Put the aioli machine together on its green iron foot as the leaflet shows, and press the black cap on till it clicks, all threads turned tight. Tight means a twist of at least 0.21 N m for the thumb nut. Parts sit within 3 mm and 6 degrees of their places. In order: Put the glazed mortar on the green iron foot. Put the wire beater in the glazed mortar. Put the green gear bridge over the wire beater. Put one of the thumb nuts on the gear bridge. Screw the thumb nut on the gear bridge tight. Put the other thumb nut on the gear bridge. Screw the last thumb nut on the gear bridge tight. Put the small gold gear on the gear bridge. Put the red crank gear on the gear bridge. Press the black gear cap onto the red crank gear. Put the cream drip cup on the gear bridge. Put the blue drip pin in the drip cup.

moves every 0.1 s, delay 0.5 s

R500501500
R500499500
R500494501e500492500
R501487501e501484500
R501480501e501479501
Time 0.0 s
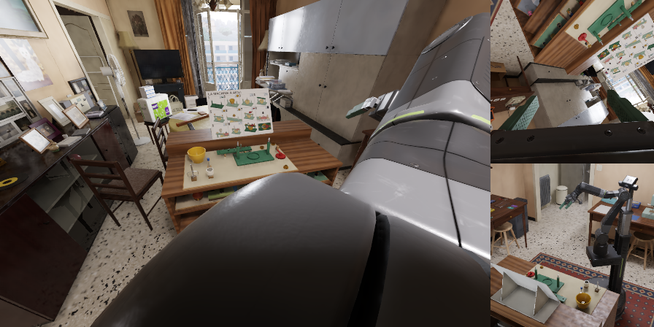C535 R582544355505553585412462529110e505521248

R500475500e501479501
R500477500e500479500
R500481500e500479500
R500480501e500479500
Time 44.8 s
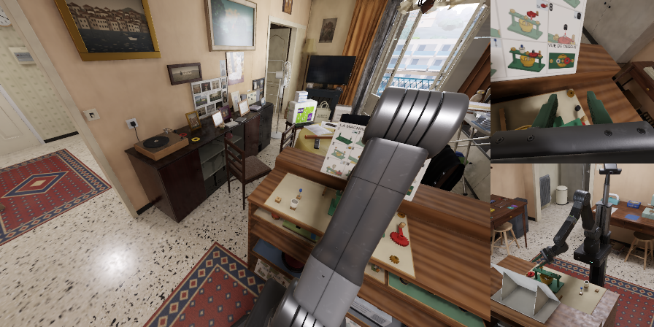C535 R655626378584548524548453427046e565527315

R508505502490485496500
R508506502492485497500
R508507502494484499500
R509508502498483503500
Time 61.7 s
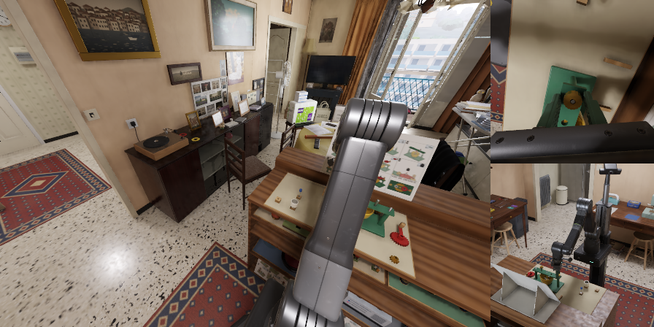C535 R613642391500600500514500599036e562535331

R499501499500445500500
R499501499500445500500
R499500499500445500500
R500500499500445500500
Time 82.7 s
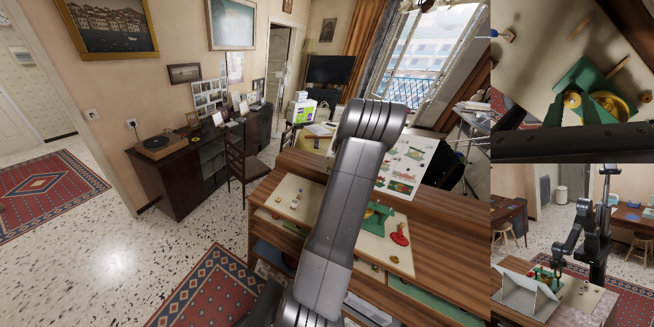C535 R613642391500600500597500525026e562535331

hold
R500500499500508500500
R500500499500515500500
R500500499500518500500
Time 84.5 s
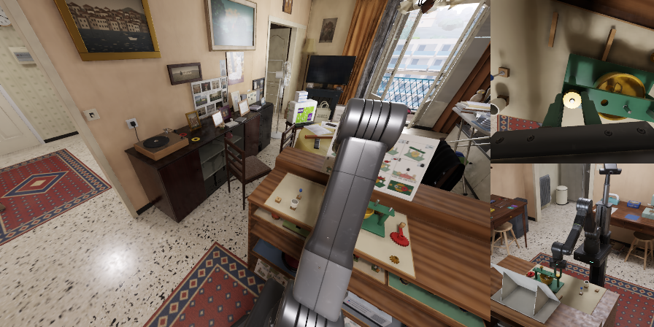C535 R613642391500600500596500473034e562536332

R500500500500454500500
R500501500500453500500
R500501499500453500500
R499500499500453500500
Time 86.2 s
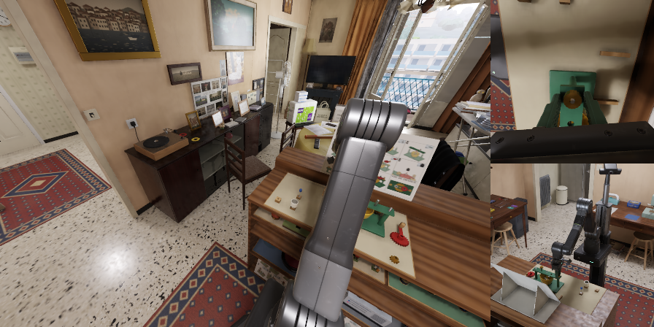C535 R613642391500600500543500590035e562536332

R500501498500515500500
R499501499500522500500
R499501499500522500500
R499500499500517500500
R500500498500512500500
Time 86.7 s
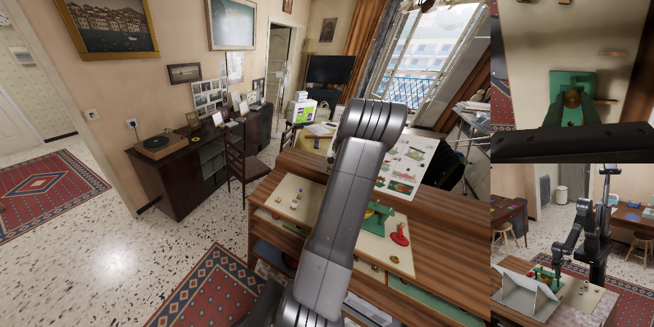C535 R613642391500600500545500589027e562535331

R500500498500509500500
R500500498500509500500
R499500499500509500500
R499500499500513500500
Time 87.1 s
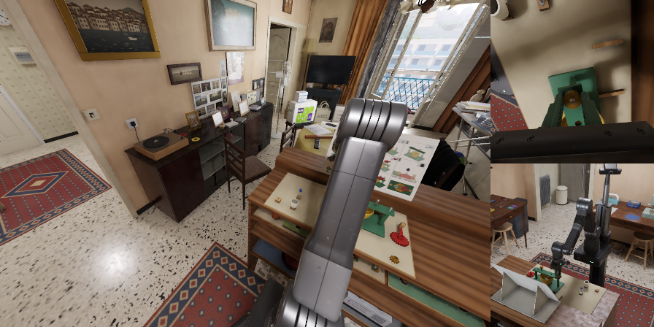C535 R613642391500600500567500574027e562535331

R499500499500520500500
R500500499500526500500
R500500499500528500500
R499501499500522500500
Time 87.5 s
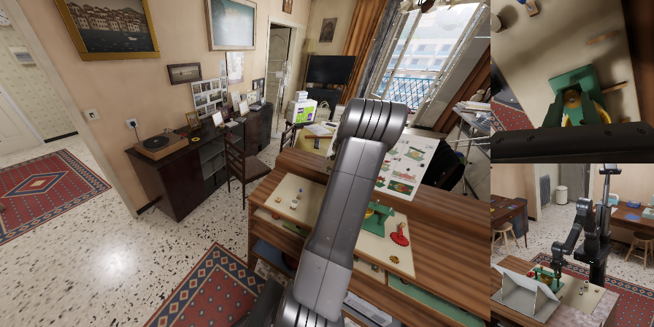C535 R613642391500600500577500564027e562535331

hold
R500501499500503500500
hold
hold
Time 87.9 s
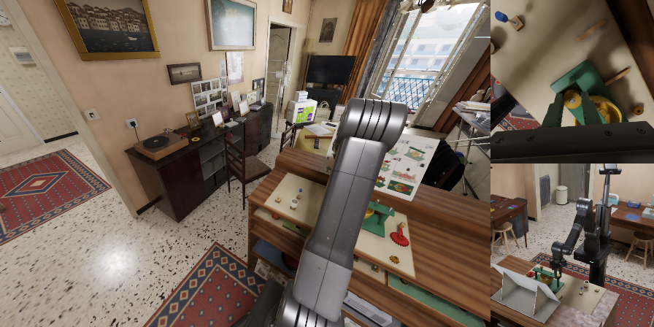C535 R613642391500600500592500538027e562535331

R500501499500507500500
R499501499500514500500
R499501499500518500500
R500500499500517500500
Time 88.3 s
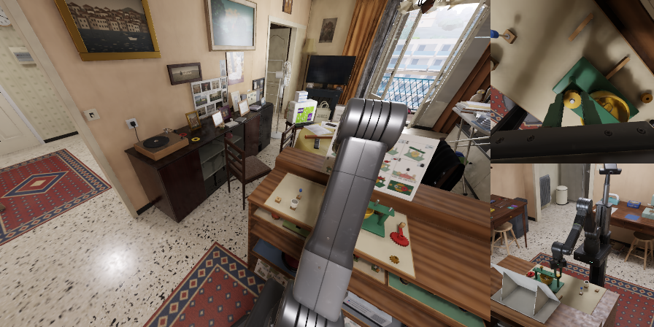C535 R613642391500600500597500524026e562535331

R500500499500512500500
hold
hold
R500500499500501500511
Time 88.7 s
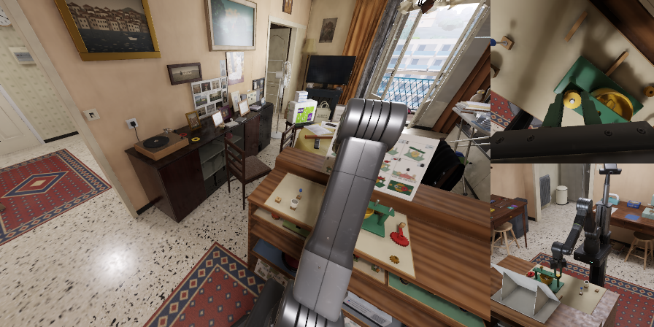C535 R613642391500600500599500512027e562535331

hold
hold
hold
hold
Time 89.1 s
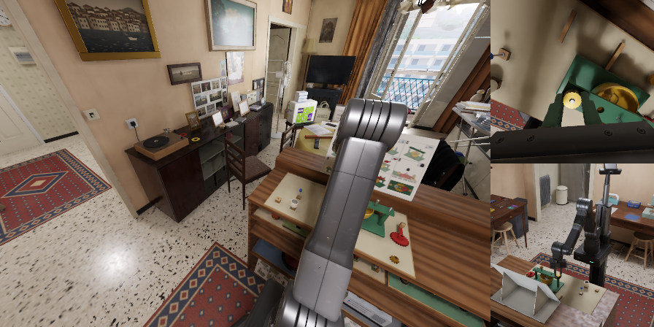C535 R613642391500600500600500499027e562535331

R499501499
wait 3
R500491499
R500481499500499500500
R501477498500493500500
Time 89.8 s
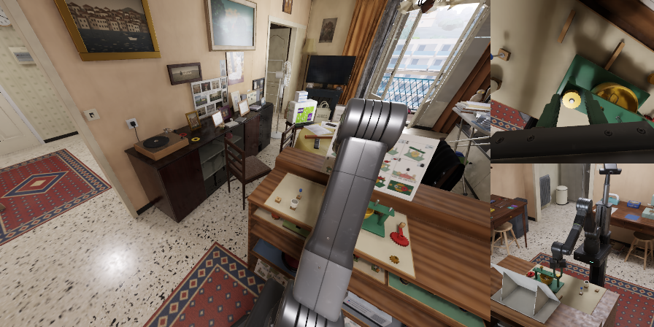C535 R613642391500600500600500499038e562535331

R504480498500487500500
R511483498500484500500
R517487498500483500508
R522492497500482500500
R523497497500482500500
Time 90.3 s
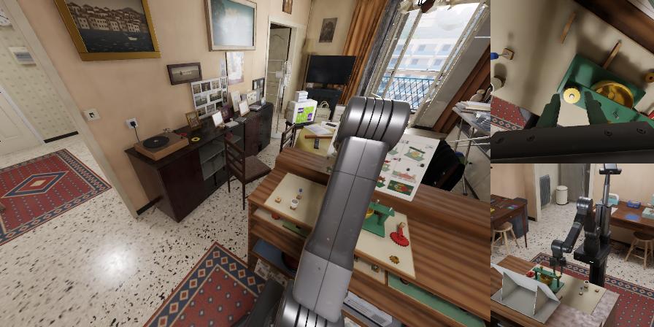C535 R613637391500600500600500500038e562534330

R524501496500482500500
R524504497500482500500
R524506497500483499500
R523508497500483499500
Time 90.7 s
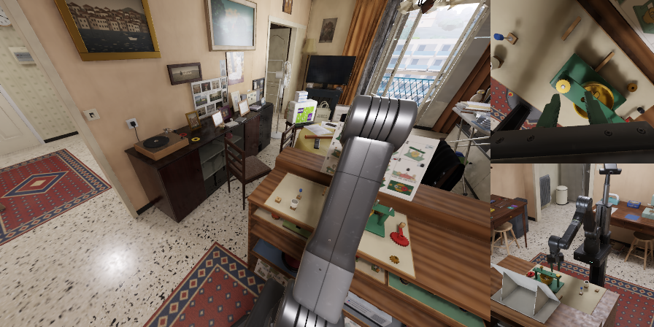C535 R619630391500600500597500524038e562533328

R523508496501482500500
R522510496500482500500
R522511497500482500500
R521512498500482500500
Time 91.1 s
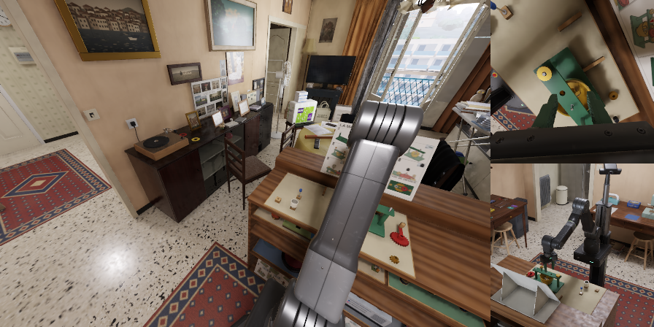C535 R630630390500600500587500549046e568536329

R521512497500482500500
R521512497500483499500
R520513497501483499500
R519514497500482500500
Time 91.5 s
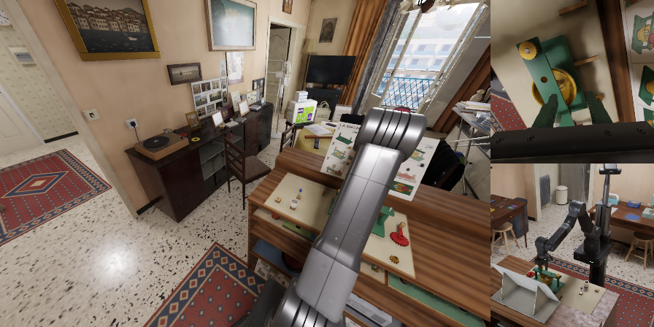C535 R640634388500600500571500571046e574541331

R519515497500482500500
R519516498500482500500
R518517497500482500500
R517517498500482500500
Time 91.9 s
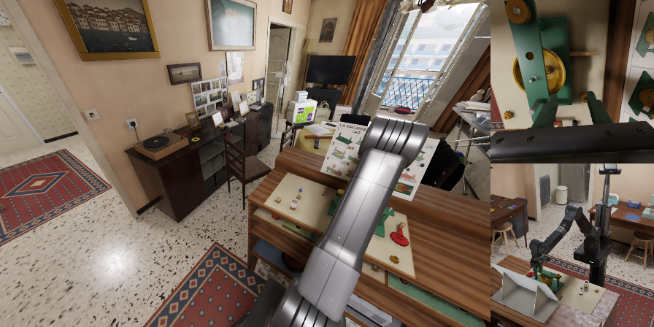C535 R649639387500600500550500587046e581546333

R515519498500483499500
R514520498500483499500
R510519498500484500500
R507517499501486500500
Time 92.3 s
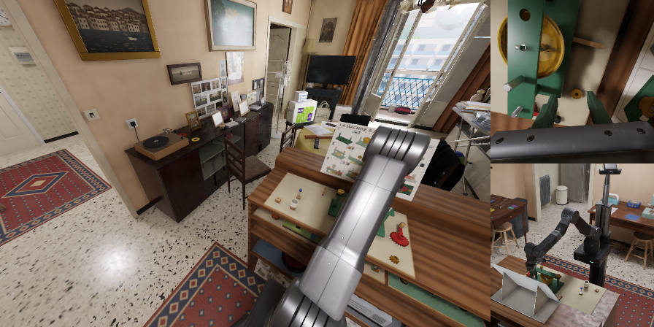C535 R657646386500600500524500597046e587552335

R504514499501489500500
R501510499500493500500
R500505499500496499500
hold
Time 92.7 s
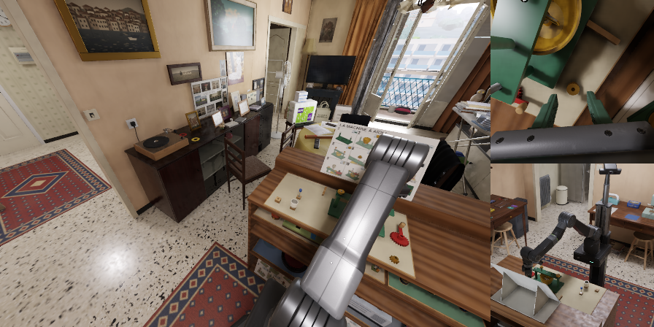C535 R664654386500600500498500600046e593559337

R499500499500500500500
hold
R499501500
hold
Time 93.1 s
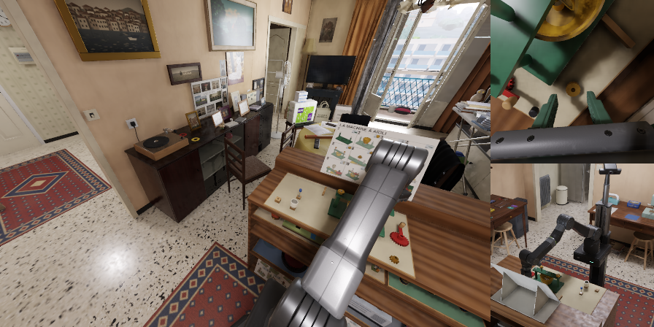C535 R666659385500600500484500599046e595563338

hold
R498500500
hold
hold
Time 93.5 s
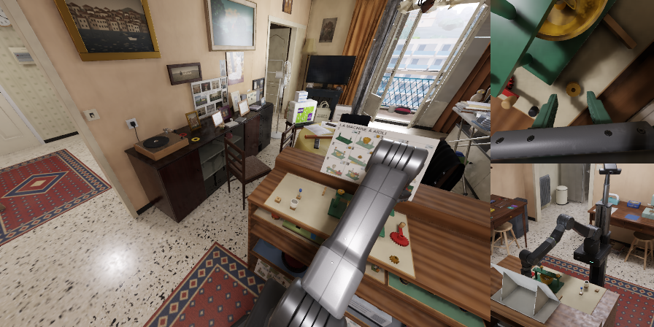C535 R666659385500600500483500599046e595563338

hold
R499507500
R499514500
R498518500
R498517500
R499515500
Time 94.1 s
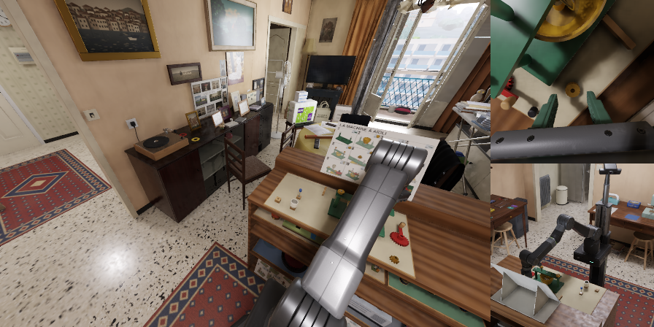C535 R666659386500600500484500599046e595563339

R499513500
R499508499
hold
hold
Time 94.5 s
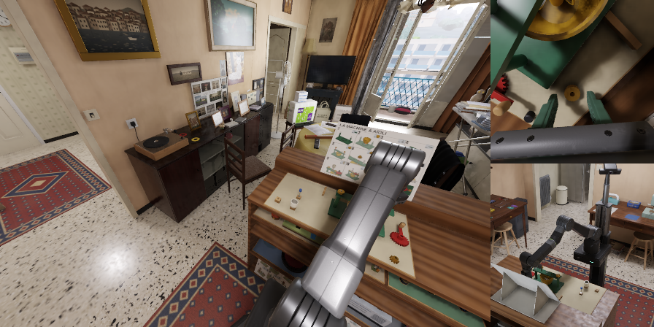C535 R666664386500600500484500599046e596565340

R499499500500500500472
R499500500
hold
hold
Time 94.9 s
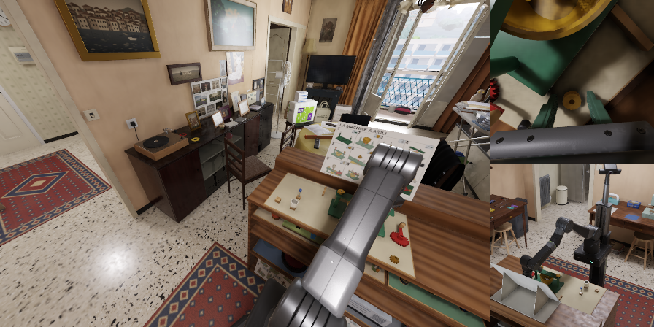C535 R665670386500600500484500599046e597568341

hold
hold
hold
hold
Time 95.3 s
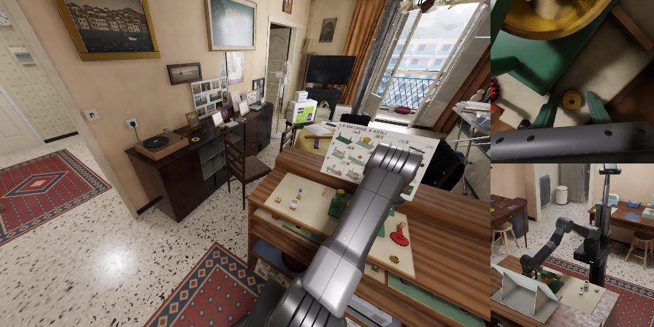C535 R665669386500600500484500599046e597568341

R499494499500498499500
R498487498500495499500
R497482496500490500500
R495480493500486501500
R494478491500484500500
R493477490500482500500
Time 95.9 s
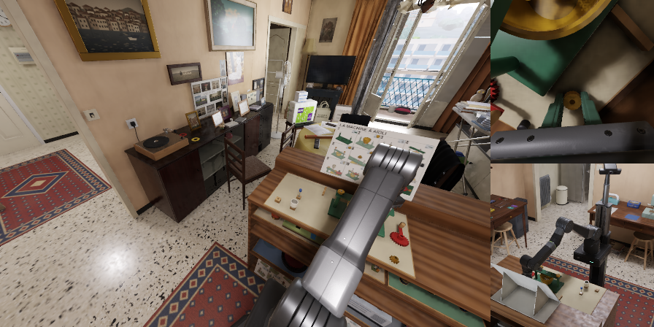C535 R665669386500600500484500599027e597568341

R493476490500482500500
R493477489500482500500
R492477488500482500500
R492478488500482500500
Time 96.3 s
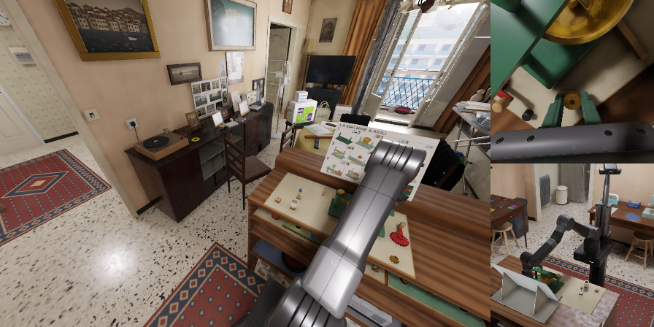C535 R665663384500600500470500595027e595563338

R492478488499482500500
R492478488499482500500
R491479487500482500500
R490480486500482500500
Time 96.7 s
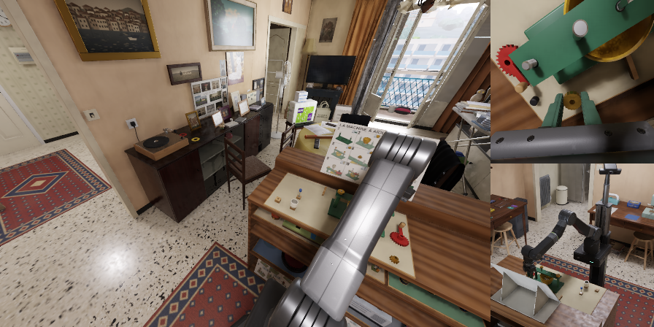C535 R662652380500600500446500584027e591555334

R490482486500484500500
R491486487500486500500
R492494489500489500500
R494499492500492500500
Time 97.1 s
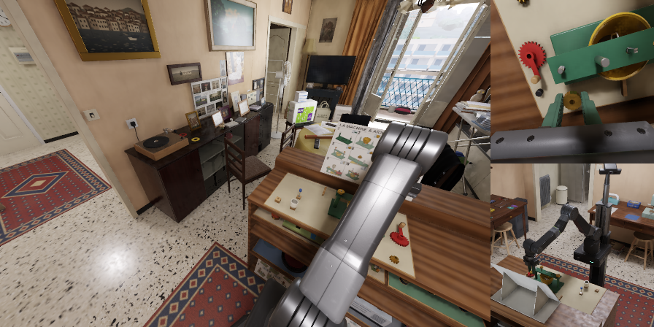C535 R659643375500600500425500566027e587548329

hold
R499501498
R499501499
hold
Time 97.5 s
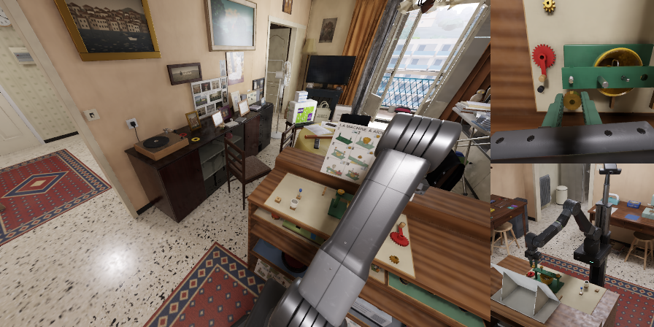C535 R655635370500600500411500546027e583541324

hold
R498500497
R497501495
R496501494
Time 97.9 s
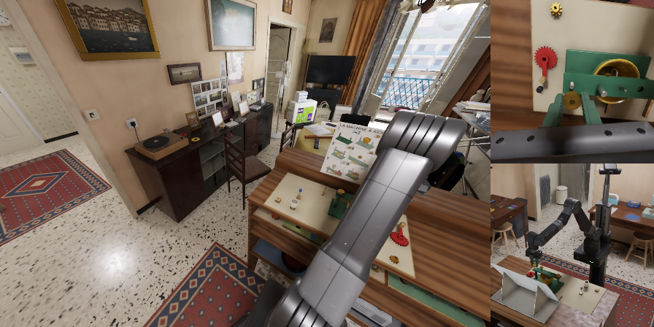C535 R654635368500600500408500540027e582539323

R497502495
R497503496
R498504497
R498505498
R499505499
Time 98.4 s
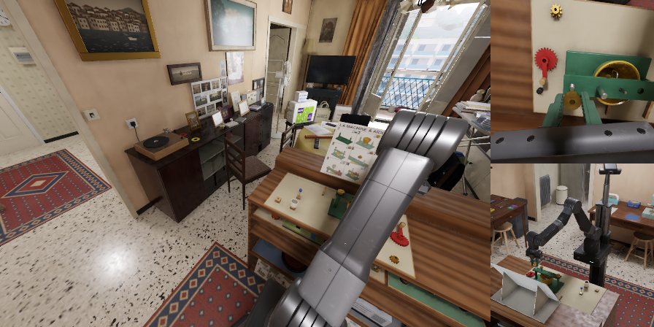C535 R653635367500600500408500540027e581539322

R499505499
R499505499
R499506499
R499506500
